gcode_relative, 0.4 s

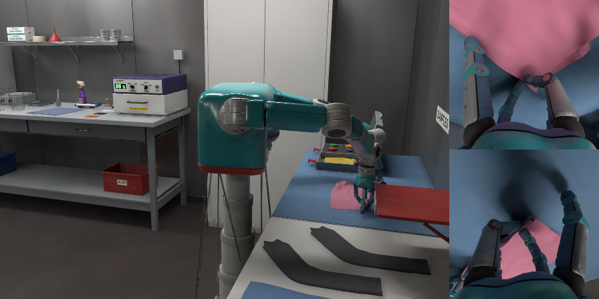R 492 -28 19, -1 0 -100, -98 21 1, 0, tips 0 -15 122, 75 0 122, 0 -3 117, -76 0 122. L 554 208 20, 0 0 -100, -98 20 0, 0, tips 0 8 121, 84 0 118, 0 -5 120, -76 0 122. Base. Camera 232 -1601 628, -17 95 -25, 98 17 -1

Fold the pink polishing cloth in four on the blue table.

T1 G91 G1 X0.3 Y0.2 Z1.0 A0.0 B0.0 C0.0 S25.7
T1 M100 (thumb) 0.0 -19.7 6.7
T1 M100 (index) 18.1 0.0 -11.5
T1 M100 (middle) 0.0 34.3 12.0
T1 M100 (ring) -19.0 0.0 -13.1
T2 G91 G1 X-54.9 Y-5.6 Z12.1 A0.2 B-0.1 C26.9 S0.0
